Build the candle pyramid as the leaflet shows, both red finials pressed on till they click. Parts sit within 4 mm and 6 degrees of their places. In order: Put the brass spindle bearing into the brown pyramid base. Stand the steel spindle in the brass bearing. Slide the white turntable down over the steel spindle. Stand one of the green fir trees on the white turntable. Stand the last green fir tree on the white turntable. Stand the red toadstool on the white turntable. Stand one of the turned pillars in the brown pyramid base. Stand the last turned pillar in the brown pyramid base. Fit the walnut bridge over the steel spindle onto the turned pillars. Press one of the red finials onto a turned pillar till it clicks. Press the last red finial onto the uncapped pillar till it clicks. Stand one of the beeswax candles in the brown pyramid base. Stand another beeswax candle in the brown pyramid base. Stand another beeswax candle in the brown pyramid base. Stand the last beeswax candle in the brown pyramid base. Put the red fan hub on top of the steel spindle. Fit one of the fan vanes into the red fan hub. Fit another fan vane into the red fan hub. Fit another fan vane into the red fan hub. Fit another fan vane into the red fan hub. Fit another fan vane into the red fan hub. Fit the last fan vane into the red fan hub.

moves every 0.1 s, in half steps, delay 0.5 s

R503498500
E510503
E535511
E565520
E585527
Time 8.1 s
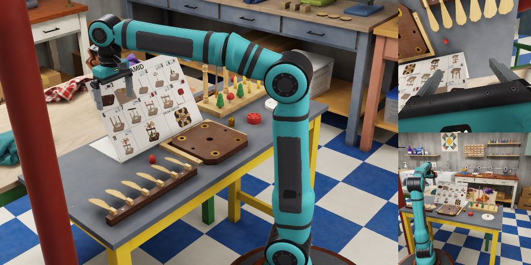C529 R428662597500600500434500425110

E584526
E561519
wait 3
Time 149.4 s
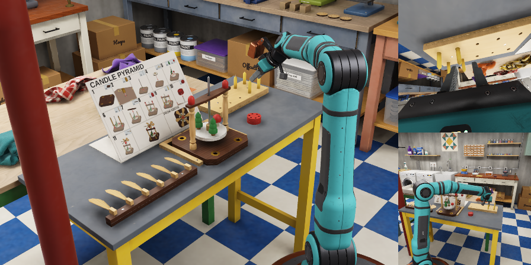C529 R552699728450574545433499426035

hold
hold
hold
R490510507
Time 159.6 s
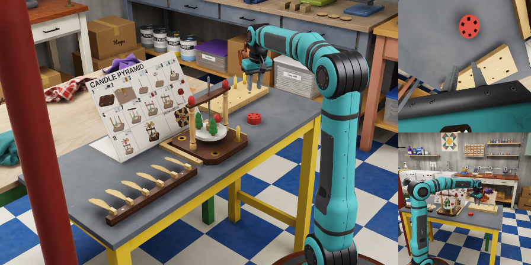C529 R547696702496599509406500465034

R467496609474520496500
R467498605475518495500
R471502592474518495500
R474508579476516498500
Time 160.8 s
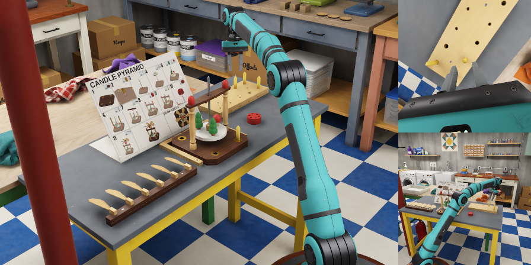C529 R532699751502594467400500494034

hold
hold
hold
hold
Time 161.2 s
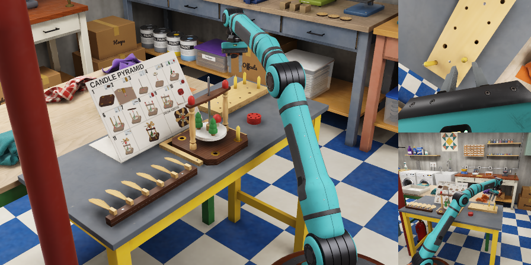C529 R532700751502594465400500495034

R500496496
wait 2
R500512490
R501530482
R501542478
R501542478
R501534482
R501524486
R500516490
R500508494
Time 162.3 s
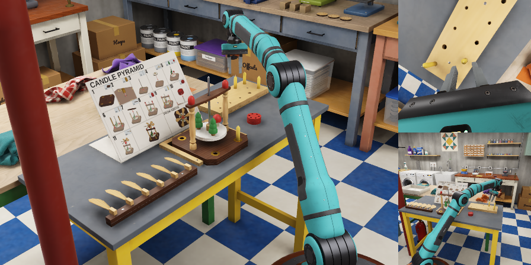C529 R532704750502594465400500495034

R500502496
hold
R500498496500500500466
hold
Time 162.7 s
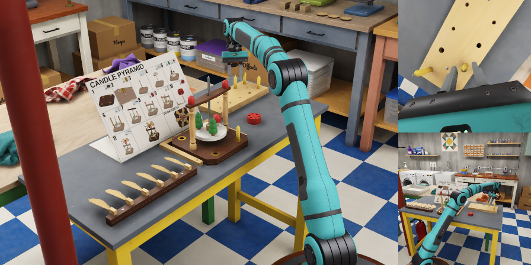C529 R532710747502594465400500495034

hold
hold
R500492498
R500476498
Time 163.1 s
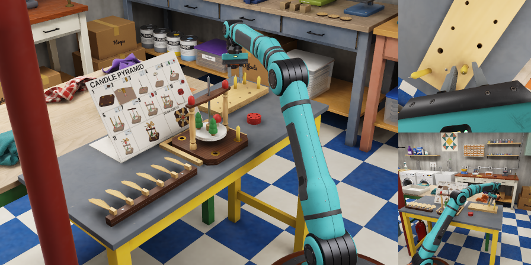C529 R532711747502594465400500495033

R500460494
R495454478
R486458457502502500500
R471466425
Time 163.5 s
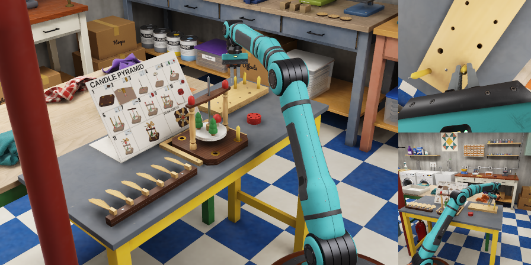C529 R532711747502594465400500495012

R462474402500504500500
R456478386500504500500
R456478380500506500500
R455480379500506500500
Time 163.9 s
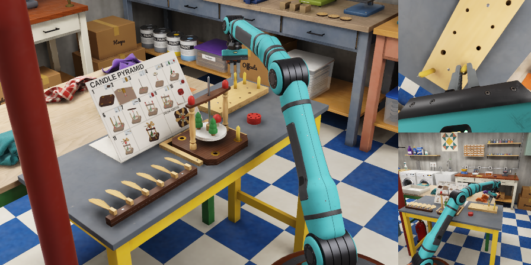C529 R531705744502594466400500496012

R454480379500506502500
R455480380
R456478380500504502500
R455478380500506500500
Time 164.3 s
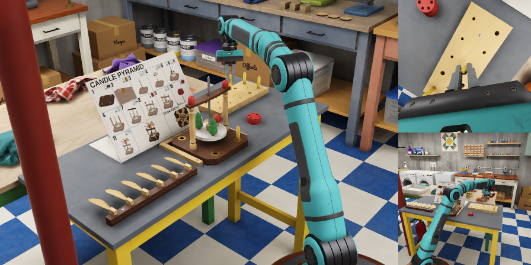C529 R523700722501594466400500499012

R455480380500506500500
R453480379500506500500
R454480379
R455480380500504500500
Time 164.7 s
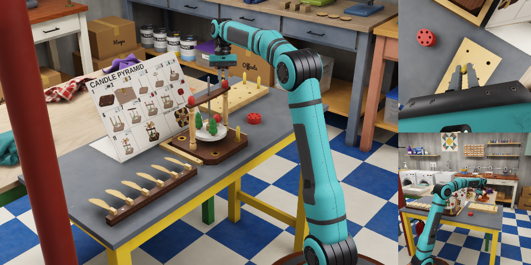C529 R514697700499594466400500502012

R456484382500504500500
R460492394500506502500
R467502412
R480514445498504502500
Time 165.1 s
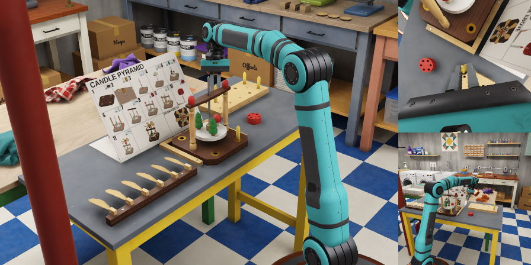C529 R507695681499594466400500505012

R490524473
R497532492
R500532498
R500524498
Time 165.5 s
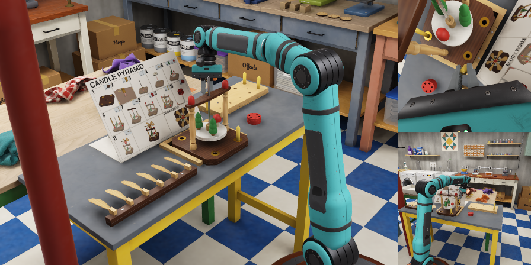C529 R499693661497594467400500508012

R500516498
hold
R502502498
hold
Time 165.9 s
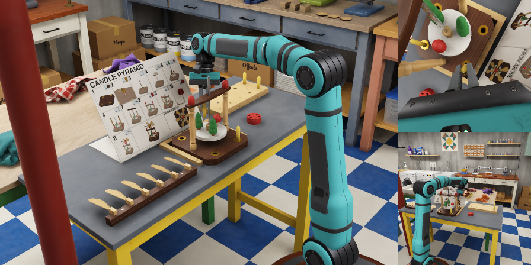C529 R498700658497594466400499509012

hold
hold
R500512500
R500526500500500498500
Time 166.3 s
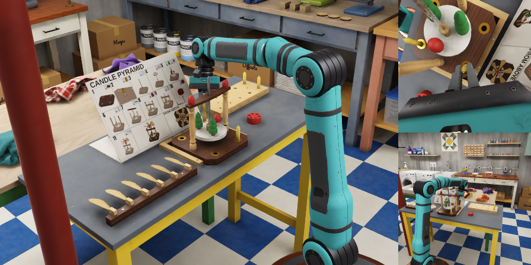C529 R498701658497594466400499509012

R500532498
R500524498
R502514498
R502510498
R502506498
R500502498
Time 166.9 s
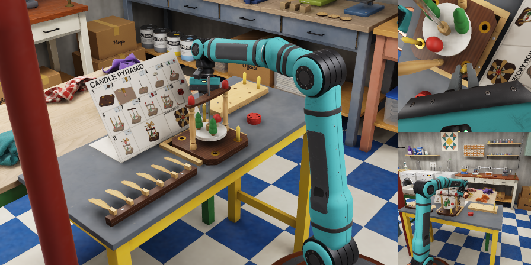C529 R498705658497594466400500509012

hold
hold
R502508498
R502516498
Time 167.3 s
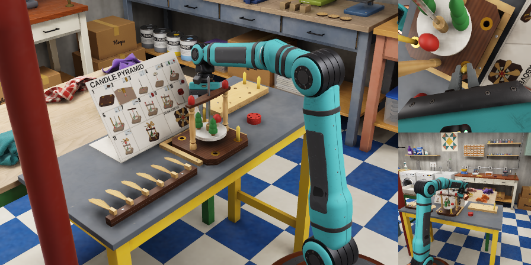C529 R498708658497594466400500509012

R502520498
R500514498
hold
R500500498500500500515
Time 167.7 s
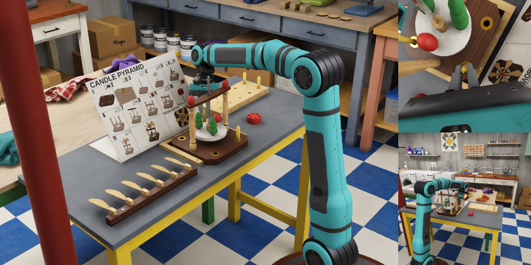C529 R498709658497594466400500509012

hold
hold
hold
R502494500
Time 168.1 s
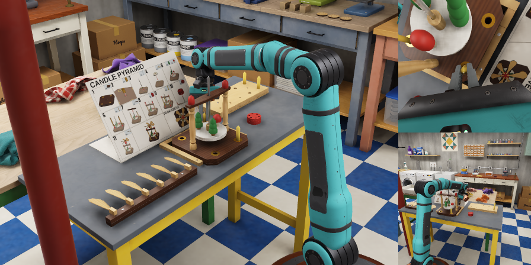C529 R498712658497594466400500509013

R503478506
R503460514
R513450531506502499500
R526454548514502499500
R548466570526502498500
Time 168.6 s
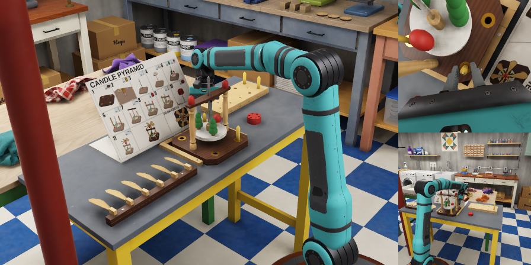C529 R498712658497594466400500508027

R567480588534504497503
R576490601540504496500
R581494606544504496500
R580494606544504495500
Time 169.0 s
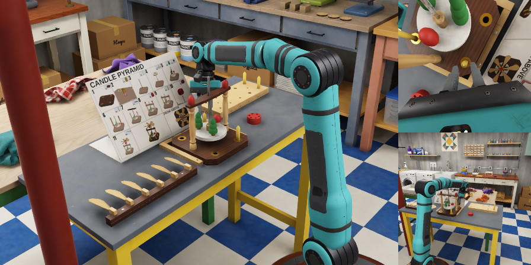C529 R501704665498596470400500509027

R581492605546506495500
R582492605543506493500
R583492604545504492503
R582490605545504491500
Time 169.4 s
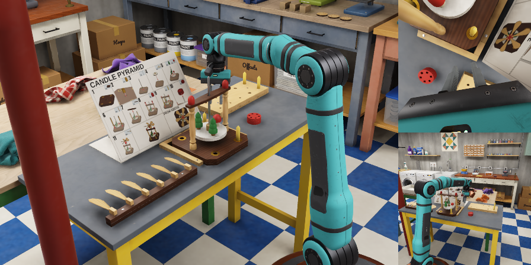C529 R513702681499600491401500512030

R583490605545504493500
R581488605543504493500
R582488602543504493500
R578490600545506490500
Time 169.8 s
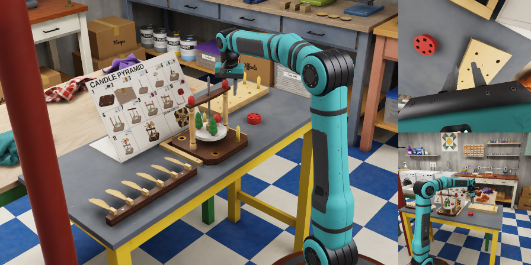C529 R527701701503598517401500515034

R576494594545506490500
R564500580539504493500
R549504562533502493503
R530508539524502495500
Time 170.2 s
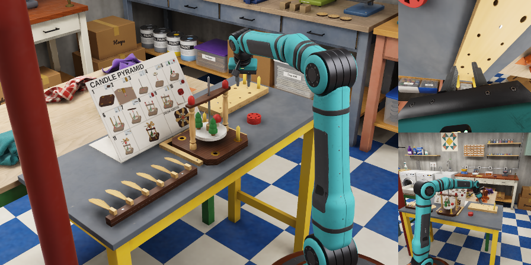C529 R542699720507590542402500518033

R517512521518502496500
R508510509512502498500
R505510503
R502504500504500499500
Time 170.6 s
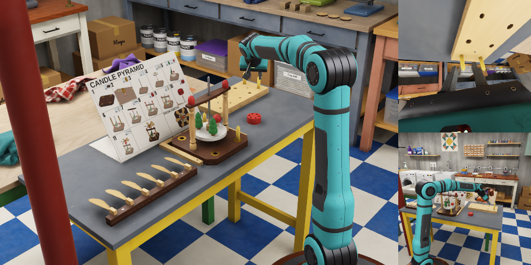C529 R555700737513576564402500520036

hold
hold
hold
hold
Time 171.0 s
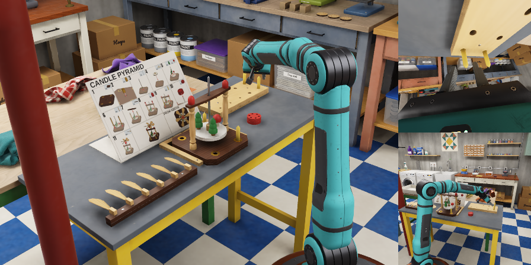C529 R557702739515571568402500521036

R502510510
R503522524
R505532534
R507532533
R507524525
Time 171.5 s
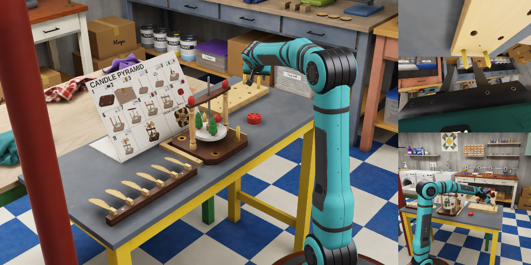C529 R557702739515571569402500521036

R504518518
R502510510
R501506506
hold
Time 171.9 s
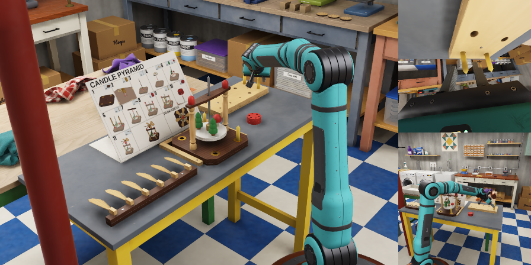C529 R557708745515571569402500521036

hold
hold
R500496498500500500463
hold
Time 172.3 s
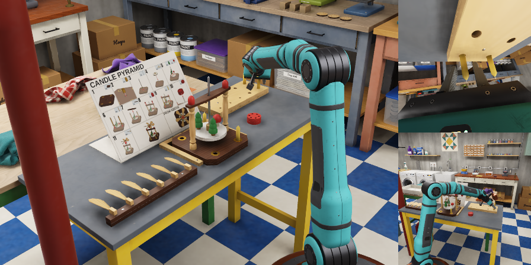C529 R558711748515571569402500521036

hold
hold
hold
hold
R501486496
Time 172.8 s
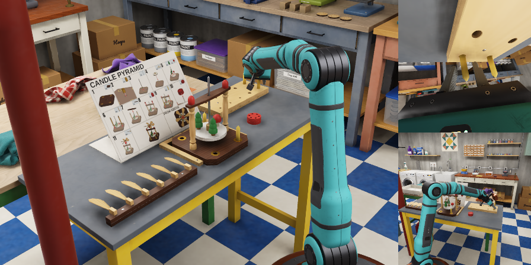C529 R558711748515571569402500521024

R501466496
R500444498
R500430498500496500500
R499430496502494500500
R501442494502494500500
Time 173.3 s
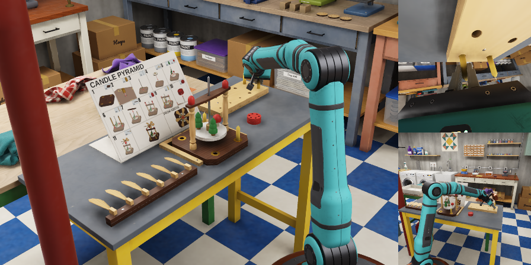C529 R558711748515571569402500521012

R498448480502492500500
R495444454500486500500
R496444419500480500500
R496456391500478500500
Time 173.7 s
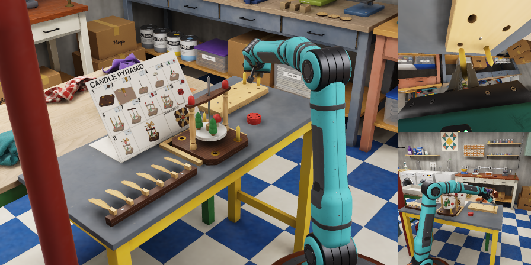C529 R558700748514571569402500519012

R496474376500480500500
R494488370500482500500
R494492368498482502500
R495494368498480502500
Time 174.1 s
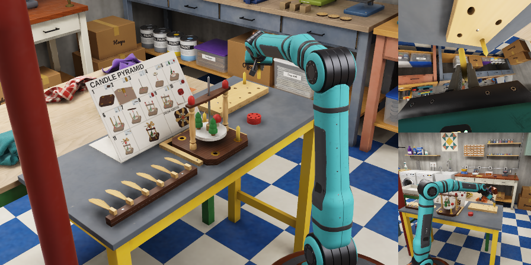C529 R558691741508571570401500512012

R495494368498480500500
R495494368500482500500
R494494367500482500500
R495494367498482500500
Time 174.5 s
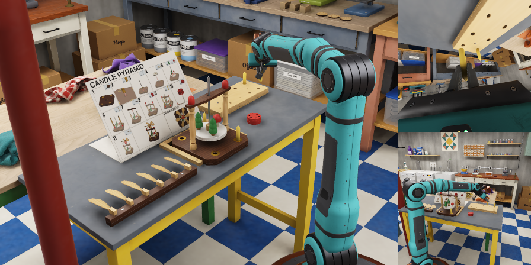C529 R556687715498570571400500498012

R493494366498480500500
R491494367498480502500
R482494368500480502500
R469494372500480502500
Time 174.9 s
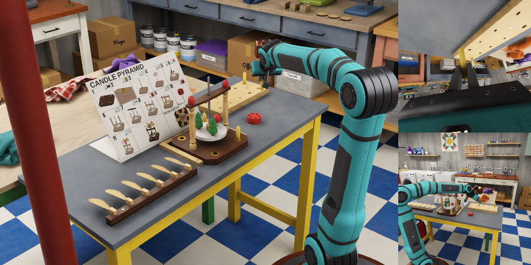C529 R555687691490570571401500486012

R453494379498480500500
R438494384498480499500
R424494391498480499500
R415492398499480502500
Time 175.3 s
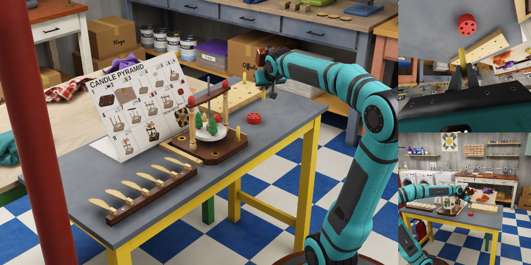C529 R553686667481570569403500474012

R409492402499480502500
R406494404497480501500
R404494403497480501500
R405494404497480501500
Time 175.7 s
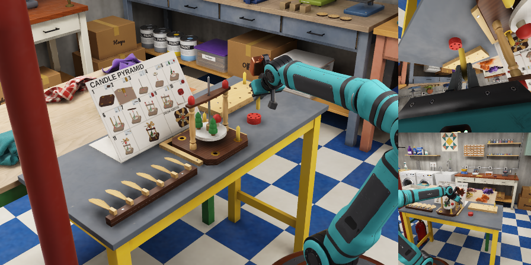C529 R543685648475570567407501464012

R406498405499478502500
R407510405499478502500
R420524420499478502500
R444538443499482502500
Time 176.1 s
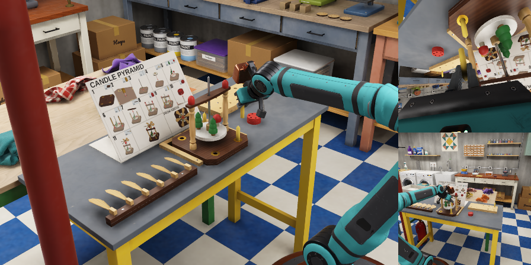C529 R527684630467570563412501453012

R469548471499486502500
R485552486499490502500
R495550496
R500542497500496500500
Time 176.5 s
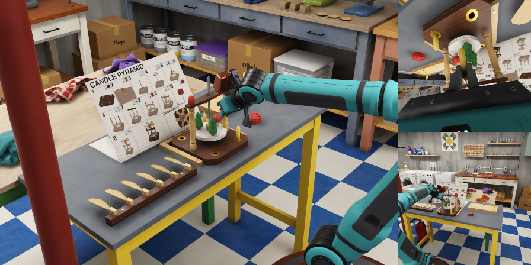C529 R510686614459570558419501442012

R501532498500498500500
R500522497
R500512500
R500504500
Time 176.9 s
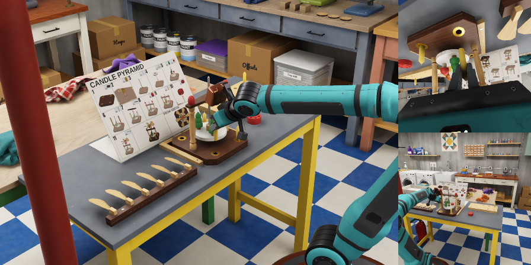C529 R506696610455570555423500436012

hold
hold
hold
hold
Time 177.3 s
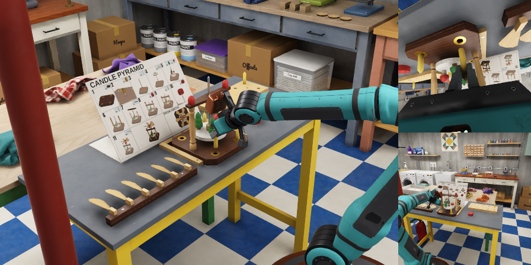C529 R506701610454570554423500436012

R500500500
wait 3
R500512500498500499500
R499526502
R499532502
R500526500
